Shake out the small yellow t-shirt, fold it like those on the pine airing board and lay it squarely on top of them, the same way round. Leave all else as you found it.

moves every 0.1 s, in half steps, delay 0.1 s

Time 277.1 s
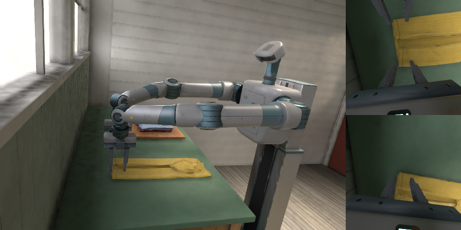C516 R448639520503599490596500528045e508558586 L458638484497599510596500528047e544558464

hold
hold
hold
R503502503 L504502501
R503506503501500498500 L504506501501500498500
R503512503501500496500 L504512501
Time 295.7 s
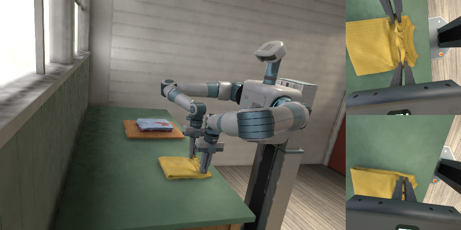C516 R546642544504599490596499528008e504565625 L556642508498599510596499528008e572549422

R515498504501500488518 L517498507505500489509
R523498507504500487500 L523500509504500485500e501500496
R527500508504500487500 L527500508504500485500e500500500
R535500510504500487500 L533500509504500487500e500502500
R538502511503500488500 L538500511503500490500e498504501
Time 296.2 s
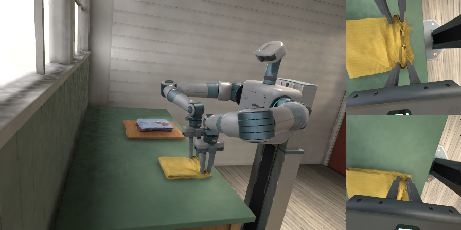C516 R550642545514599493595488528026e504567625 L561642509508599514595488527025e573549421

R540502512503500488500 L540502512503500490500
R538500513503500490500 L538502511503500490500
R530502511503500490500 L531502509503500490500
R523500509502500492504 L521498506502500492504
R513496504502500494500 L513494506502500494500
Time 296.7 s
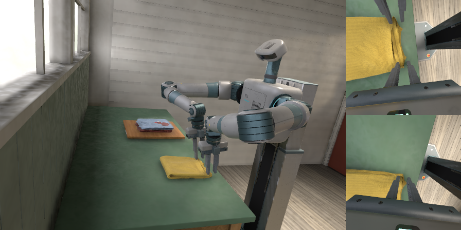C516 R557643547521598495594481527027e505568625 L568643511514598516594482527025e572550421

R506490502 L506490502501500496503
R501482502 L502484501
R498476501500500500506 L499476498500500500503
R495470503 L497470497
R491466502 L493466496
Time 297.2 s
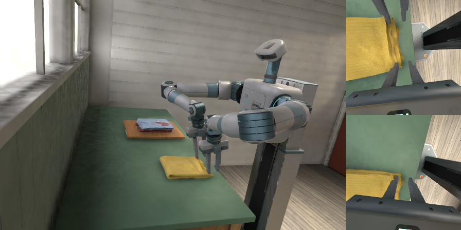C516 R558640548523597496594480527036e505566626 L568640511516597516594480527035e573548421

R489464501 L493466496
R488468499500500500503 L491468495500500500503
R492474500 L490474497
R494482500 L492480498
R496488501
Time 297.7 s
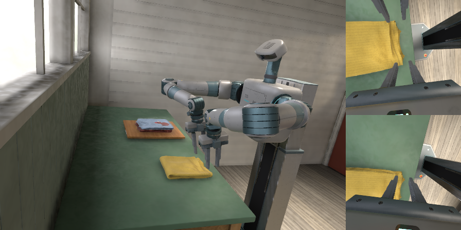C516 R555634548523597496594479527039e504562627 L566634510516597516594480527038e575544420

R498494499
hold
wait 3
R502500501
Re501500502 L502500501e496496505
Re501496502 Le495494503
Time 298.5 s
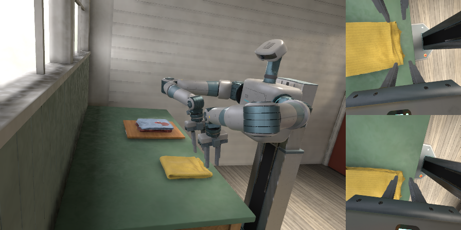C516 R555633547523597496594479527039e504562627 L566633510516597516594480527038e575543420

R501500502e503492505 Le493492504
Re503490503 Le493492504
Re503488503 Le493490504
Re504486501 Le493490504
Re504486501 Le493488504
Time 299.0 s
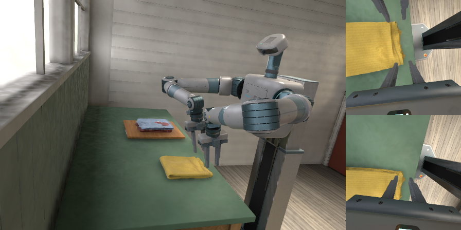C516 R555633547523597496594479527039e505559627 L566633510517597516594479527038e574541420

Re506486502 Le494486505
R502498501e506486502 Le494488505
Re506488502 L501498502e494490505
R502498501 Le497492503
hold
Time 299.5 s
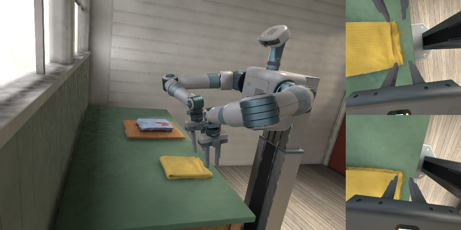C516 R555633547523597496594479527039e506556627 L566633510517597516594479527038e573538421

L502496501
hold
L502496501
hold
hold
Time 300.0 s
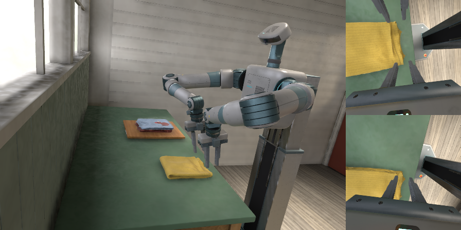C516 R555633547523597496594479527039e506556627 L566633510516597516594480527038e573538421

R502500501499500504500 L501502502497500503503
R501504498498500508505 L499504502496500507506
R499510498496500513500 L498510501494500513500
R499514496494500519505 L496514501494500519504
R497518495493500523500 L496520501493500523500
R498520493493500525504 L493522502493500525504
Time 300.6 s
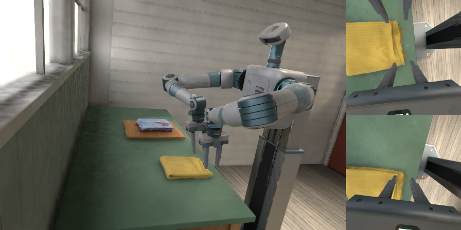C516 R554635547512599493596490528049e506557625 L565636510506599513596490528048e571540423

R495522494491500524500 L493522502493500525500
R497524495491500524500 L494524500493500523500
R496526499494500519500e503516488 L496526501495500517500
R498526499497500512500e505514491 L498528501497500512500
R500526500498500506500 L500526500498500508500
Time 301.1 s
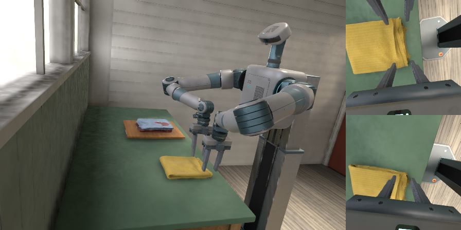C516 R553641546497599488596506528053e507561622 L563641510492599508596506528052e570546424

R502526501499500504500 L500524500
R502520501499500504500 L500518500499500504500
R500512500 L501512502
R501506502 L502508501
L502502501
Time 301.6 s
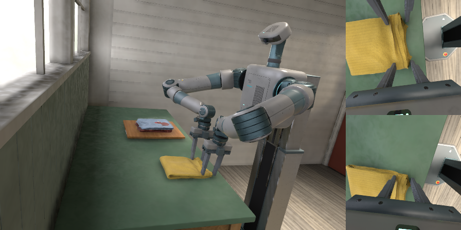C516 R553645545495599487596509528053e508565621 L563645510489599508596508528052e571551425

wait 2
R502500501
R502502501 L501500502
R500504500 L501502502
R500504500 L501504502
R500506500 L501506502
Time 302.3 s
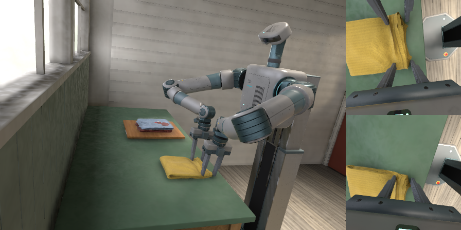C516 R553646545495599487596509528053e508565622 L563646510489599508596509528052e571551425

R502506501 L501506502
R502506501
L500502500
L500502500
hold
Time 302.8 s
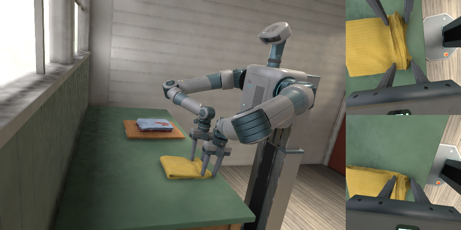C516 R553647545494599487596509528053e508566622 L563647510489599508596509528052e571552425

R502502501500500500493 L502504501500500500494
R500502500 L500502500
R498502499500500500491 L498502499500498500487
R498504499 L498502499
R498504499501500498493 L498504499498500499493
R498502499 L496504499
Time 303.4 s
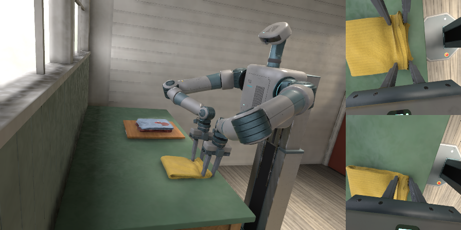C516 R552647545494599487596510528032e508566622 L562647510488599507595509528032e571552425

R498504501501500498493 L498504499501500498493
R496504501 L496504499501500498500
R496504501501500498493 L498504499501500498493
L496504499
R498504501500500500493 L498504499500500500492
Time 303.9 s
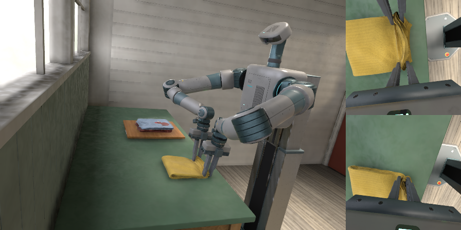C516 R551647545494599487596509528019e508565622 L561647509488599507596509528020e571551425

R496504499 L496504499
R498504499500500500495 L499504498500500500495
R496504499 L497504497
R496504501 L497504497499500498495
R494504500 L497504497499500498495
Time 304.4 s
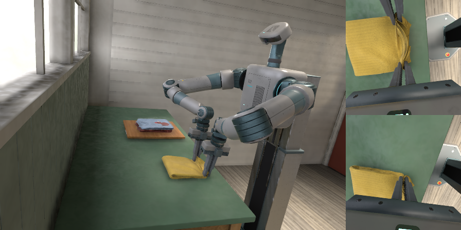C516 R550646544494599487596509528008e508565622 L560646509488599508596509528006e571551425

L497504497
hold
hold
hold
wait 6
R498500499501500502508
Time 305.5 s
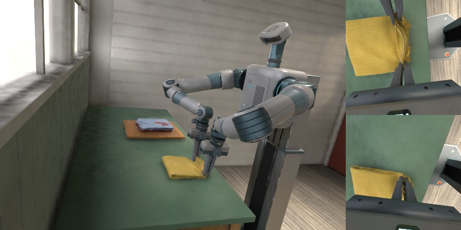C516 R550646544494599487596509528008e508565623 L560646509489599508596509528006e571550425

R498496499500502506528
R496494499499502512500
R498492499498500514500
R500492500497500512500
R500496500498500506500
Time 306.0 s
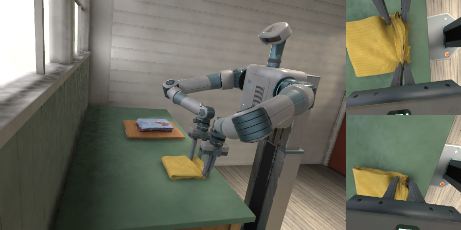C516 R549645544487598486595516528036e508565620 L560646509489599508596509528006e571550425

R500500500
R500506500
hold
hold
hold
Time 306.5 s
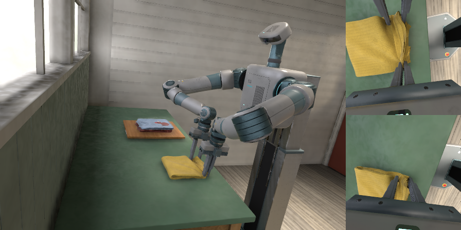C516 R549646544487598486595517527036e508566620 L560646509489599508596509528006e571550425

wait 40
R500502500
hold
R500504500
hold
R500504500
hold
hold
R500502500500500500494
hold
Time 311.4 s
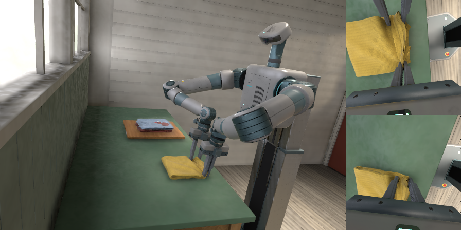C516 R549647544487598486595517527036e508566620 L560646509489599507596509528006e571550425

R498504499499500502490
R498504499
R498504499500500500494
R496504499
R496502499500500500494
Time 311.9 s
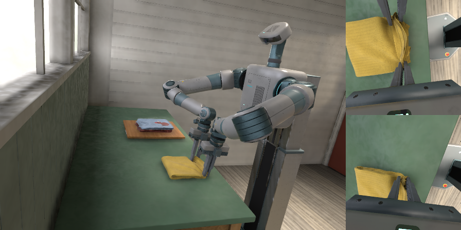C516 R548647544487598486595517528021e508566620 L560646509489599507596509528006e571550425

R496504499
R496504499500500500495
hold
R496506501500500500496
R496504501
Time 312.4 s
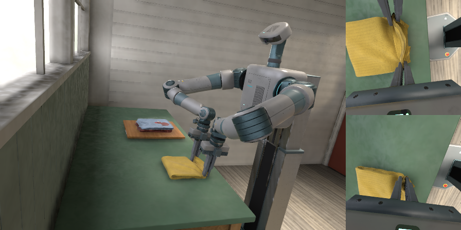C516 R547647543486598485595517528008e508566621 L560646509489599508596509528006e571550425

R496506501
R494504500
hold
hold
hold
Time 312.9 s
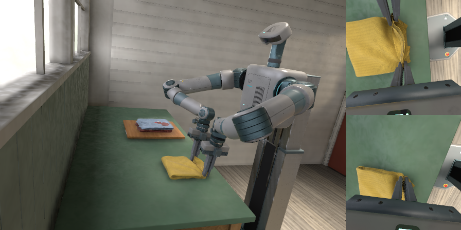C516 R547647543486598485594517528008e508566621 L560646509489599508596509528006e571550425

R498504501
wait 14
R499500502501502498500 L500500500
R498496501501502496500 L498496499499498502500
R496490501504502493500 L498490499
R496482501505500491500 L499482498
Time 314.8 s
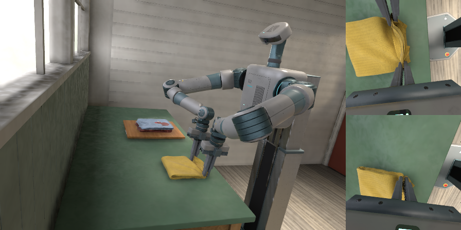C516 R546646543488598485595516527008e508564622 L559646509488599508596509528006e571550425

R498474499503500490500 L499474498499500502500
R496468499502500492500 L496470499
R496466499 L496468501
R494468498 L494466500498500501500
R494468498 L492466498
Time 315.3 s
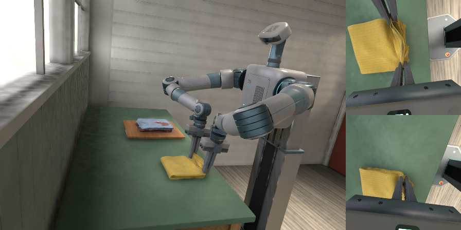C516 R545640543493599488596510527007e506559622 L558640508487599507595510528006e571545424

R492468498 L492466498
R494470498 L492470498
R496472499 L494474498
R496478499 L494480498
R498484501 L496484499
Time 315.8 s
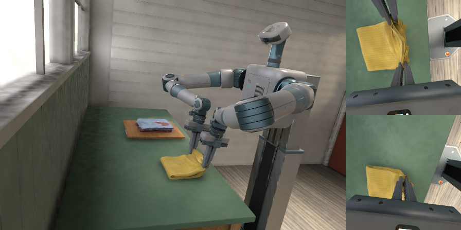C516 R543634542493599488596510527007e506555622 L556634508487599506595511528006e570540423

R499492502 L498490501
hold
hold
hold
hold
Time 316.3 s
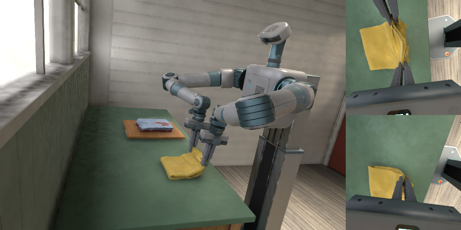C516 R543633542493599488596510527007e505554623 L556633508487599506595511528006e570539423

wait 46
R498490499 L498490499
R492482498 L492482498
R485470496e494470505 L483468495500502500500
R478462496e494462507 L477460493
R473454494 L471450494
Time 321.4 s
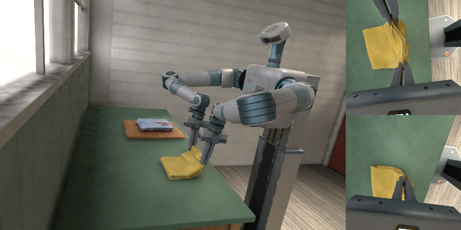C516 R540628541493599488596510527007e505550623 L552627507487599507596510528006e571535423

R469450493 L467446492e506446495
R465448490 L463442491502500501500
R463446489498500501500 L462442489
R463448489498500499500 L460444488
R462450489 L460446488501502498500
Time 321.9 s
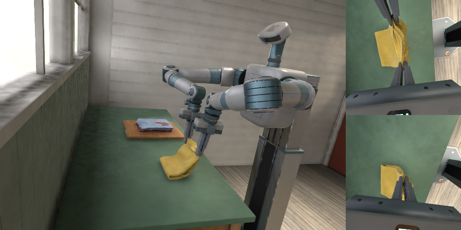C516 R533618539493599487596510527007e504541625 L545617504487599508595510528006e573524421

R460452488501500498500 L457448490501502496500
R457454490501500496500 L453450489501500496500
R457452490501500496500 L453450489501500496500
R457452490501500496500 L454450487501500496500
R459452490 L458450488
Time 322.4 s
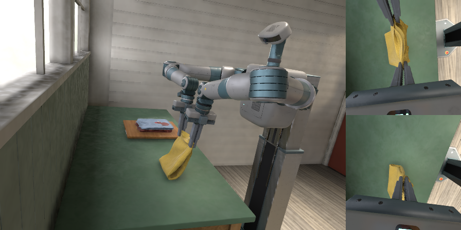C516 R523608536496599488596507528007e504534626 L535606502490599509596507527006e575517421

R463450489501500496500 L460448488501500496500
R467448491501500496500 L463444489e499470510
R471444492502500494500 L467440492501500496500e499468510
R474440495 L471438494500500494500e497470512
R478436496502500494500 L475436493500500494500e497472512
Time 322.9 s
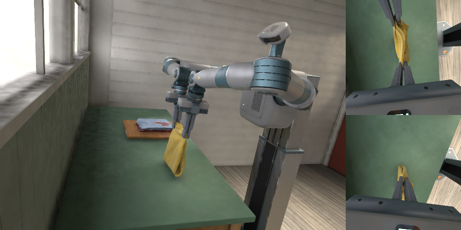C516 R516597534500599489596504528007e504528626 L526594499494599509596504528006e575511422

R485436496502500494500 L481434494502500494500e499472510
R492438498 L490434497501500496500
R506438502 L506436502501500496500
R519440506e505462497 L519440506
R530446511502500499500e505462497 L529446508
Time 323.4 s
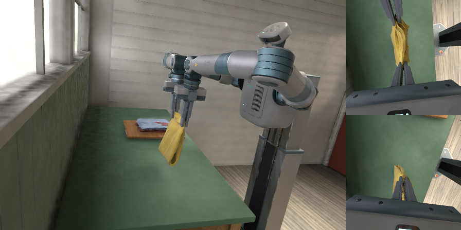C516 R514583534502599489596501528007e505520625 L525580499497599510596500528006e577504424

R534454512 L535454510
R533464509 L531464509
R525476507500500500500 L524474509
R515486504 L515486506
hold
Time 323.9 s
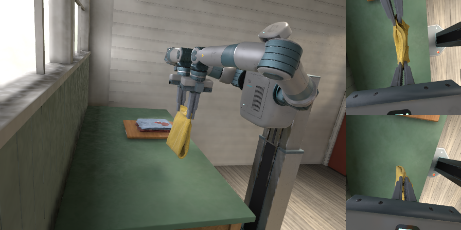C516 R520576535502599490596500528007e506515626 L530573500497599510596500528006e579500423

hold
L504498501
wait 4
R501498502
hold
hold
hold
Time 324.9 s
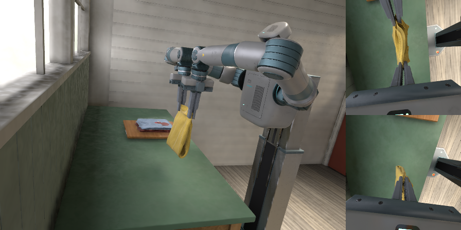C516 R520576536503599490596500528007e506515626 L531573500497599510596500528006e579500423

B500498500
B500493500
L501498502 B500485500
B500476500
B500467501
B500459501
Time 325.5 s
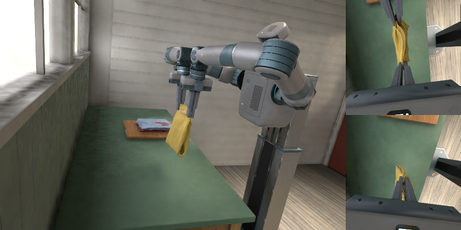C516 R518576544503600491596500528007e503515635 L528573509497599511596500528006e576500433

B500452501
B500446500
B500441501
B500437501
B500434501
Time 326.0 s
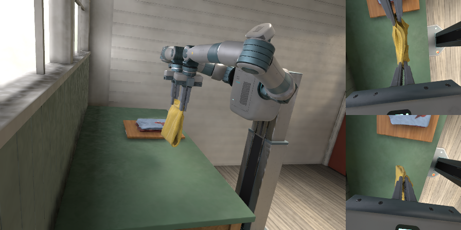C516 R510576570503599490596500528007e494515663 L521573534497599510596500528006e569500461

B500432501
B500430501
B500430501
B500431501
B500433501
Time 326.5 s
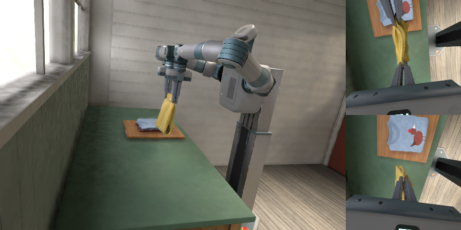C516 R499576605503599490596500528007e483515699 L510573570497599510596500529006e558500497

B500436501
B500441500
B500447500
B500453501
B500459501
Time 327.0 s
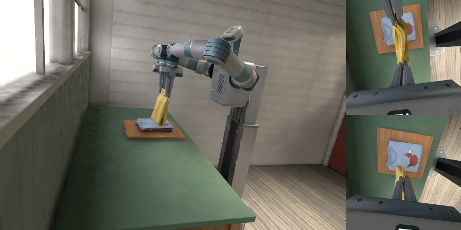C516 R490576637503599490596500529007e474515728 L501573601497599510596500529006e550500526

B500466500
B500475500
B500483500
B500492500
hold
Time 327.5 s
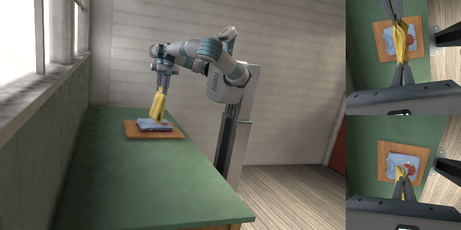C516 R486576651503599490596500529007e470515740 L496573615497599510596500529006e546500538

hold
hold
hold
hold
hold
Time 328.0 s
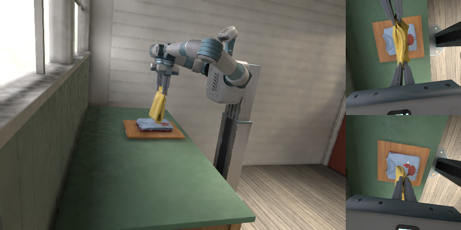C516 R486576650503599490596500529007e470515740 L497573614497599510596500529006e546500538

hold
hold
R507498506501500498500 L508498507501500498500
R512498516501500496500 L512498516501500496500
R519498529502498494500 L519500529502500494500
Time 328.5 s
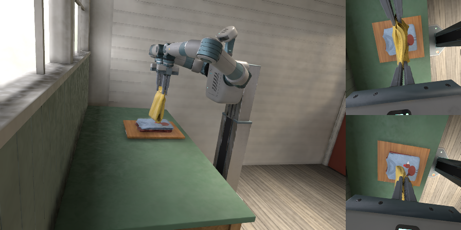C516 R486576650503599490596500529007e470515741 L497573615498599510596499529006e546500538

R522500538503498490500 L524500539503498490500
R527500544503498489500 L530502545503498489500
R530500545504498487500 L532502547504498487500
R533500543504498487500 L534504546504498487500
R532500541504498487500 L533506541504498487500
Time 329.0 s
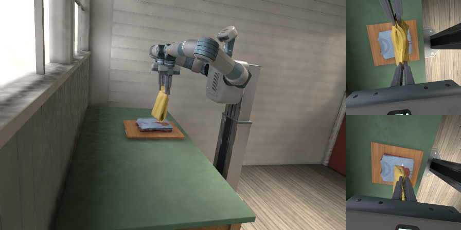C516 R491576658511599493595492530007e471517747 L502574623505599512595492530006e541500542

R531504536504498487500 L534510540504498487500
R531508535505498485500 L533512535505498485500e478510516
R531516530505498485500 L532518533505498485500e479514515
R531522530505498483500 L531522530507498485500e479520513
R528524525507498485500 L530526526506500487500
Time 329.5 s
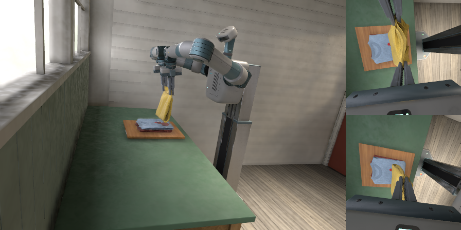C516 R497578666521598496593481531007e471521753 L509577631515598515593481531006e536502546

R523524520506498487500 L525524520506500487500
R519520514 L521520513503500490500
R514514510502500494500 L514514508502498492500
L511508505
L505502504501500498500
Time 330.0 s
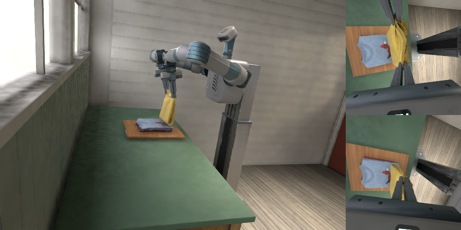C516 R501583670529596499591473531007e471525754 L513582635522596518591473531006e534506547

hold
hold
hold
hold
hold
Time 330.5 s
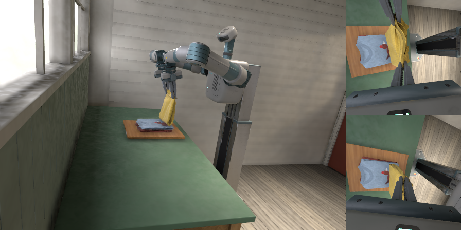C516 R501583670529596499591473531007e471525754 L513582635523596519591472531006e534506547

R504498499 L504498499
hold
hold
R502498499
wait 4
R510498503 L510498503
R517498505 L515498505
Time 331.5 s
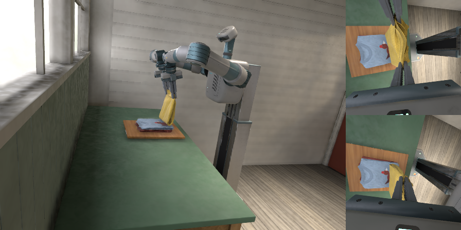C516 R502583670529596499591473531007e471525754 L514582635523596518591472531006e534506547

R529498509501502498500 L523498507500502500500
R534498510 L529498509501504498500
R536500511501504498500 L531500509
R533500510501504498500 L529502509501504498500
R523500507 L519500506501504498500
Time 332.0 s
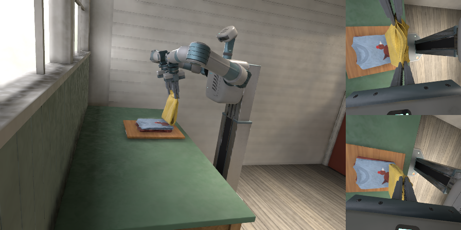C516 R508583672530595498591472529007e471525755 L519582637524595518591472529006e534506547

R511498503501502498500 L510500503
hold
R502500501
R506506502501500498500 L506504502
R510512503501502498500 L508510502501502498500
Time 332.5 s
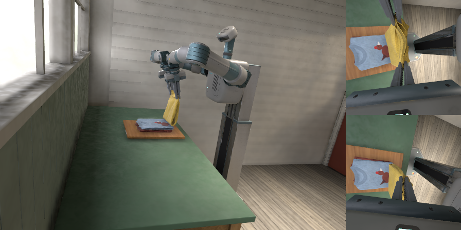C516 R509584672531595499591471528007e471525756 L520583637525595518592471528006e534506547

R508518502501502496500e500508500 L508520502501502496500
R502522501501500496500e499512502 L502524501502500494500
R489520497502500494500 L490520497502500494500e494518500
R478514491502500494500 L478514491502500494500
R470508489502500494500 L470508489
